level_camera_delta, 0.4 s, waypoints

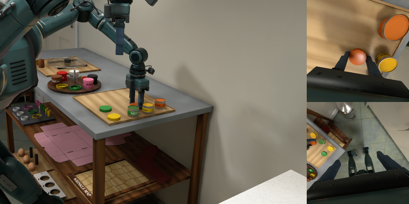R -83 200 980, 0 100 0, 8 0 -100, 110. L -40 525 1378, -1 100 1, 59 1 -81, 51. Base. Camera 1368, 2 35 94, 100 -6 0

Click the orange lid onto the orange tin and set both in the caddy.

L509470501500500500488 B500500500
